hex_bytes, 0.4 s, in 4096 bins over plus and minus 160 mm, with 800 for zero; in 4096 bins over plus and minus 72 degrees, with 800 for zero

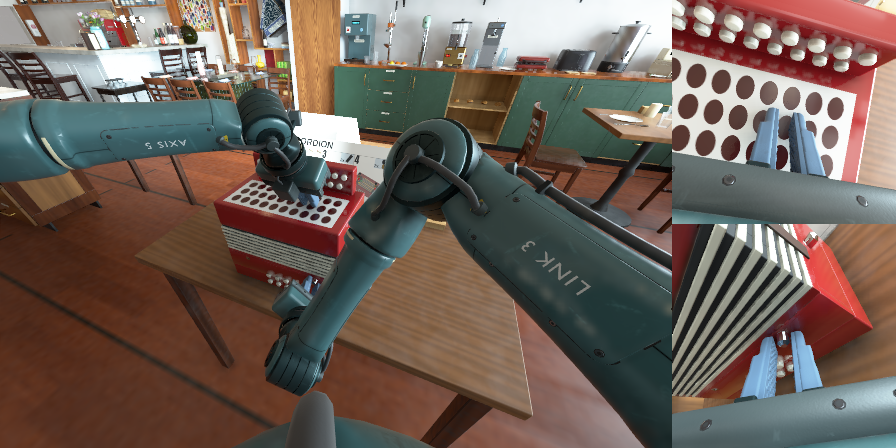R -52 438 343, 3 38 92, 71 64 -29, 16. L -54 274 430, 18 86 48, 93 1 -36, 12. Base. Head -4 38. Camera 520, 0 62 79, 100 0 0

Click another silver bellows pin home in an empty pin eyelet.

7E48067CB800800800CFD81F8017C1800800800E30800800800800800
